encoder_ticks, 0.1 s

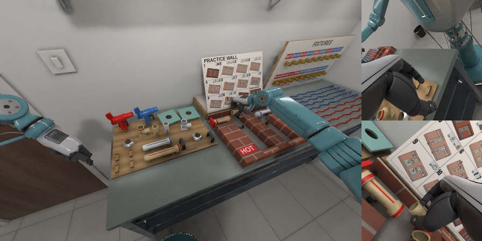R joints 69 39 -56 65 60 -49 -3, 692 -309 77, 18 -5 -98, 92 36 15, 11, tips 15 30 124, 15 66 125, 6 45 63. L joints 75 82 -71 108 122 -80 -79, 363 341 123, 0 1 -100, 20 98 1, 29, tips 15 -17 124, 15 -77 125, 6 -44 74. Torso joints 300. Base. Head 0 43. Camera 154 0 510, 73 0 -68, 0 -100 0
2837,2496,1416,2792,2728,1494,2012,11,15,30,124,15,66,125,6,45,63,2905,2978,1239,3278,3436,1141,1145,29,15,-17,124,15,-77,125,6,-44,74,300,0,0,2048,2047,2538

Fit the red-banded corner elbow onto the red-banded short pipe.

2812,2500,1405,2811,2684,1532,2016,0,16,39,121,16,57,122,6,45,63,2905,2978,1239,3278,3436,1141,1145,29,15,-16,124,15,-76,125,6,-43,74,300,0,0,2048,2047,2538
